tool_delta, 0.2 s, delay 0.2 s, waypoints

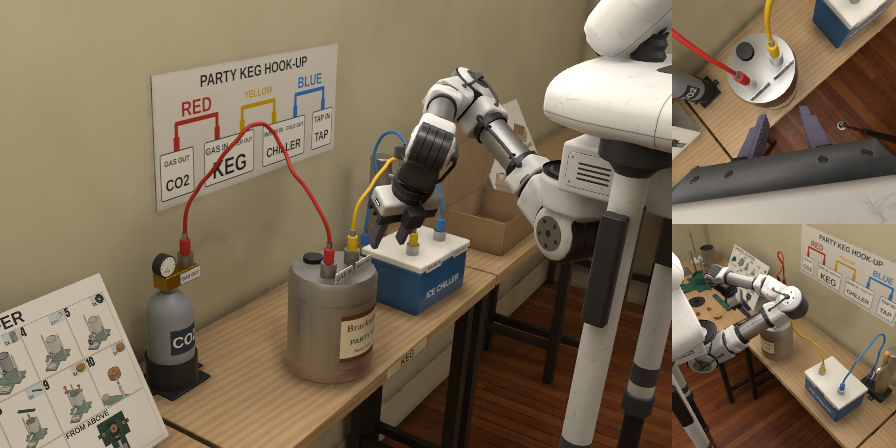R 115 514 1258, -21 88 44, 90 -1 44, 44. Base. Camera 828, 2 36 93, 100 -4 0

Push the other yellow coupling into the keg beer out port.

done
